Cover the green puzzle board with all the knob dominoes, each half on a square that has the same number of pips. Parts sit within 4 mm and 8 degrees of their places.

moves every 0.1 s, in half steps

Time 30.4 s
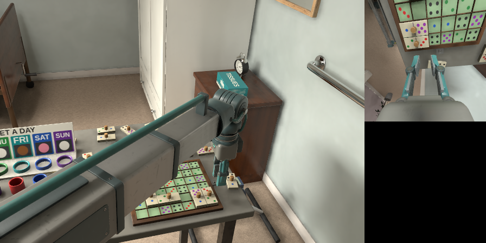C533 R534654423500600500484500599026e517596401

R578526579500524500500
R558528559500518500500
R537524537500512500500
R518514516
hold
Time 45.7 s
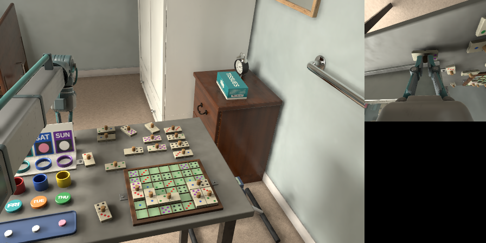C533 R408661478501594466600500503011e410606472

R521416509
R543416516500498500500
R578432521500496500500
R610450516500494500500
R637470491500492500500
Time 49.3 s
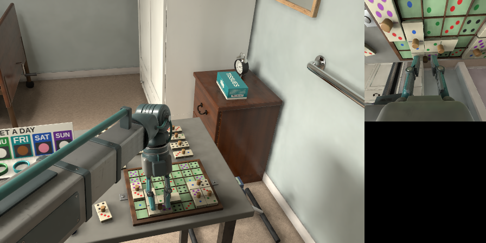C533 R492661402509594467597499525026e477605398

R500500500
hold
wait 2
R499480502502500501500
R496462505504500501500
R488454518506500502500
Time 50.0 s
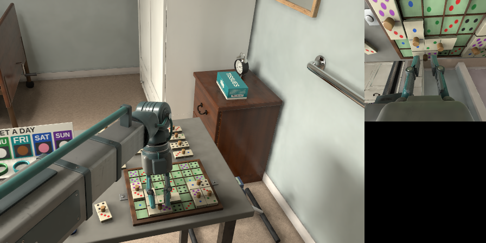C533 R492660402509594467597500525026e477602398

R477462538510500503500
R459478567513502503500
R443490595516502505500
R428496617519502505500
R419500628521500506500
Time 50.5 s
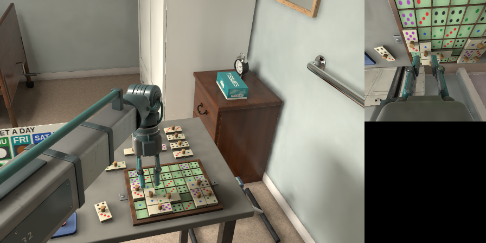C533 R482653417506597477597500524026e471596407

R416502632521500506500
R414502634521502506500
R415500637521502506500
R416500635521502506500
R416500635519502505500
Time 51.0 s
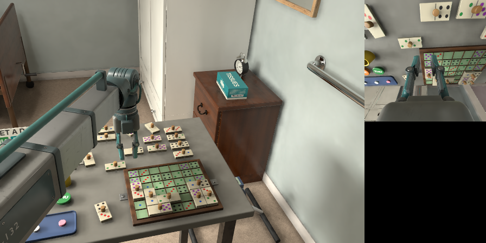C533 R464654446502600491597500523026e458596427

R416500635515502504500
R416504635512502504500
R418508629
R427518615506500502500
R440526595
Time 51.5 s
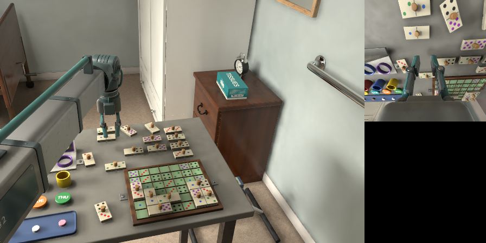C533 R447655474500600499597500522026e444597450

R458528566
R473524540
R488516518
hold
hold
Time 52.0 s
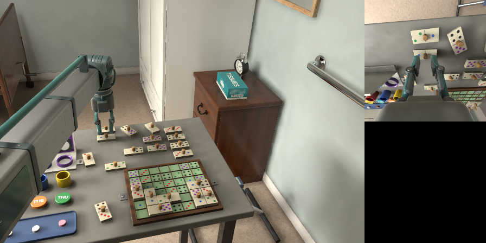C533 R441659484500600500597500523026e439601459

hold
R500516500
R500530500
R500530500
R500518500500500500481
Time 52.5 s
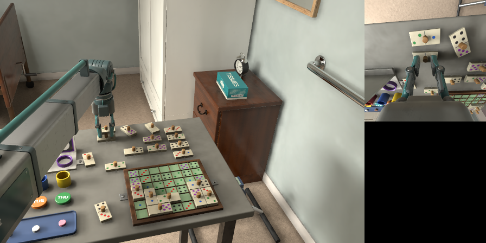C533 R441663484500600500597500523026e439604459

R500508500
hold
hold
hold
hold
R500496500
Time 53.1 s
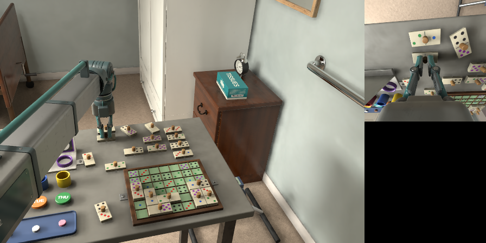C533 R441664483500600500597500523011e439605459

R502468497500502500500
R505438491500506500500
R515426468500518500500
R528436443500532500500
R544460410500550500500
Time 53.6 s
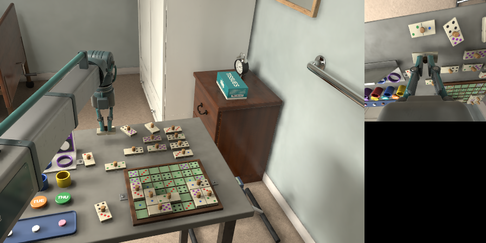C533 R443654479500600500599500514011e441595454

R556480381500564500500
R564492362500574500500
R570498351498578499500
R571500349498582499500
R571502349498582499500
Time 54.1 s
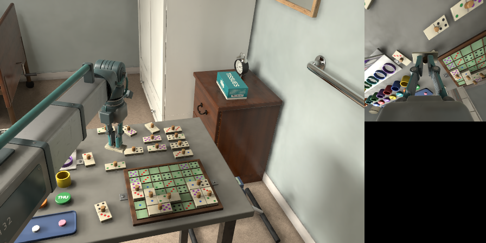C533 R455651454500600501595500468011e452593426

R571502349500582500500
R571500349499582502500
R571504349499582502500
R570510354498580499500
R560520369498572499500
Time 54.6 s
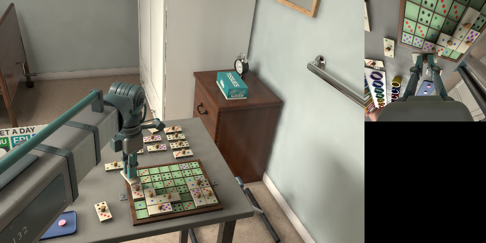C533 R470651422499600501559501419011e464594395

R550526392498560499500
R534528425498542499500
R522526453498526499500
hold
hold
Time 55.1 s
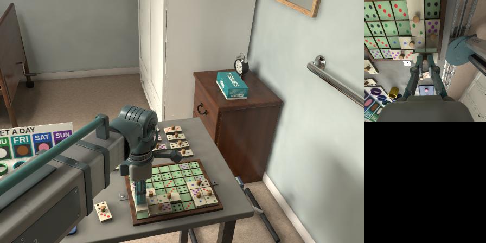C533 R479657403500600500526500403011e469598380

R501502498
hold
hold
R500510500
R499520502
R499524502
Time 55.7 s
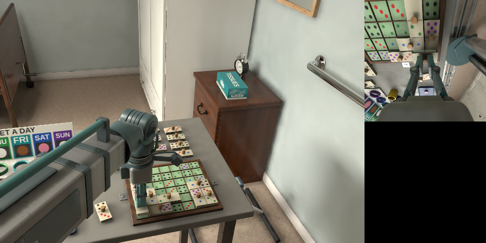C533 R479659402500600500525500403011e469599380

R500522500
R500514500
R500508500500500500515
hold
hold
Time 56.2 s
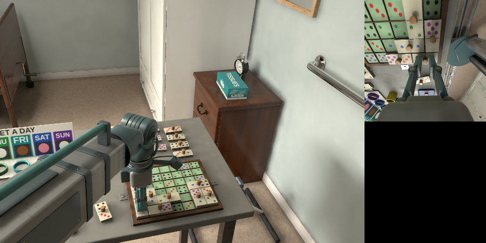C533 R479662402500600500525500403017e469602380

hold
hold
hold
R497478500
R488458498500498500500
R462452496500490500500
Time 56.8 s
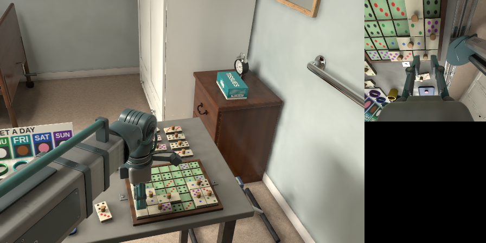C533 R478657402500600500526500403026e469599380

R431464494500482500500
R401490493500476500500
R385514491500472500500
R399528492502476501500
R427528493502482501500
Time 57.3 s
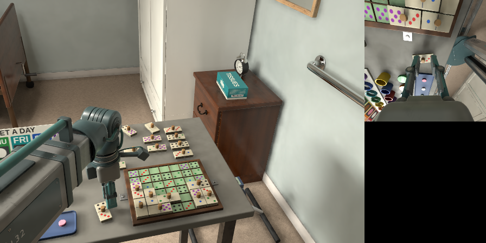C533 R458657401501600500542500409026e453597377

R460520496
hold
R494502501499498502500
R500500500
hold
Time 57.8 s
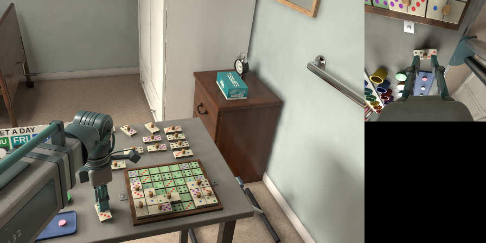C533 R455659400500600500545500411026e449599376

hold
R500518500
R500532500
R500532500
R500520500500500500481
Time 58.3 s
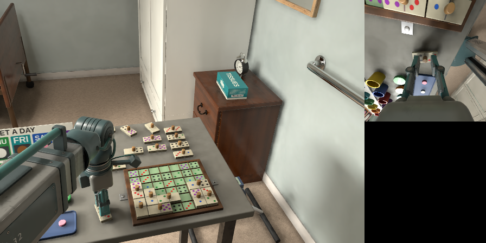C533 R455664400500600500545500411026e449603376

hold
hold
hold
hold
hold
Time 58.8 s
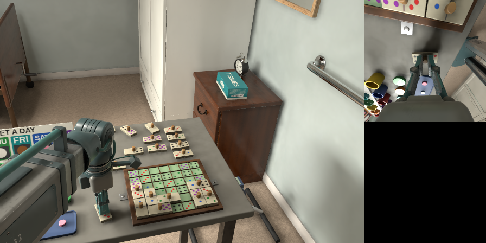C533 R455664400500600500545500411011e449603376

R500494500
R502468501
R504440501500496500500
R522428502500486500500
R543436504500468500500
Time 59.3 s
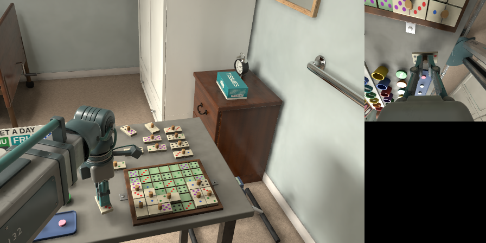C533 R457655400500600500549500413011e450597376

R576460507500444500500
R607480510500422500500
R631494515501404498500
R646500516501394498500
R651504515501388498500
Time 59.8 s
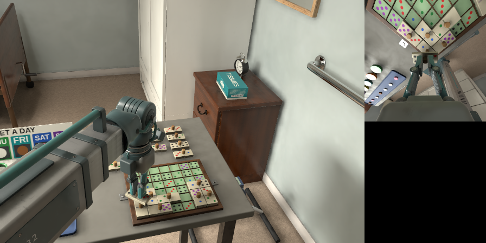C533 R478651403499600500587501451011e468593380

R650510514500388497500
R633520513500400497500
R611528511500416497500
R578530508500440500500
R547526504500462500500
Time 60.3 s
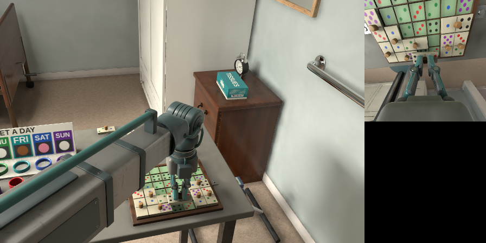C533 R506656405499600500598501520011e492596384

R522516502
hold
hold
hold
R500510500
R500520500
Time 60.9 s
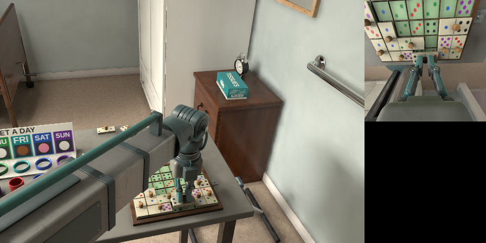C533 R507658405500600500597500525011e494598385

R500524500500498500500
R500522500
R500514500
R500508500500500500515
hold
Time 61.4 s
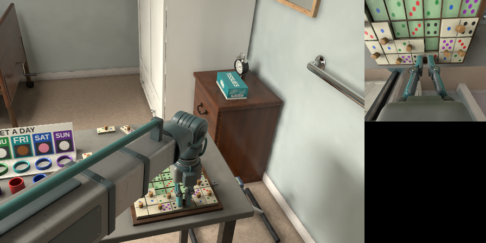C533 R507662405500600500597500526011e494602385

hold
hold
hold
hold
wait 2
R500478500
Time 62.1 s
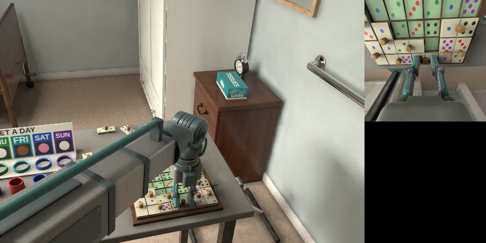C533 R508662405500600500597500526026e494602385

R500458500
R497452500
R491462505
R474478520
R453490537
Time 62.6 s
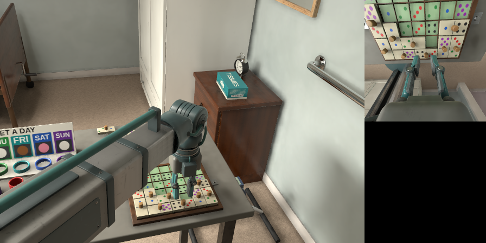C533 R506654406500600500597500526026e493595385

R426496558
R405500575
R388500587
R378500592
R376500596
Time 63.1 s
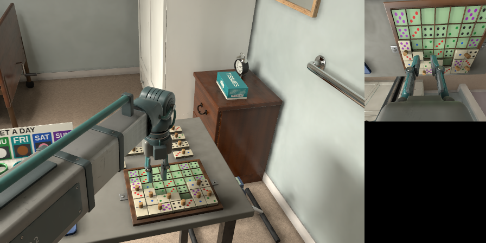C533 R486654422500600500597500526026e476595399

R376500596
R380504594
R385508587
R404518572
R425526556
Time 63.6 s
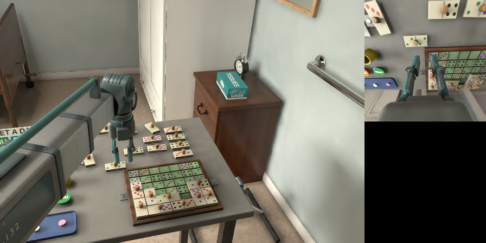C533 R461655441500600500597500526026e456596417

R455528534
R478524518
R492514507
hold
R500502500
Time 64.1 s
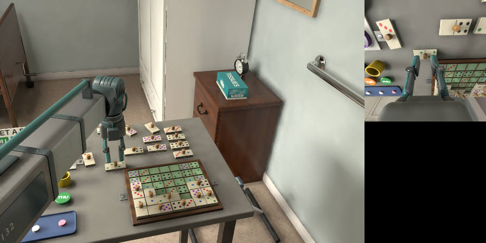C533 R455659446500600500597500526026e451600422

hold
hold
R500516500
R500532500
R500532500
R500520500500500500481
